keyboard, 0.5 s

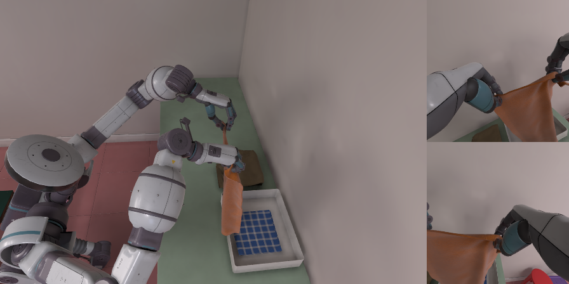R 109 737 664, 36 88 31, 92 -30 -25, 0, tips 23 52 151, 29 72 154, 6 69 153. L 88 717 852, 31 93 -20, -95 31 -6, 0, tips 22 -53 151, 30 -72 155, 6 -69 153. Base. Camera 1371, 4 69 73, 100 -6 0

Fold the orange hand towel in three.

B -25 0 0.2
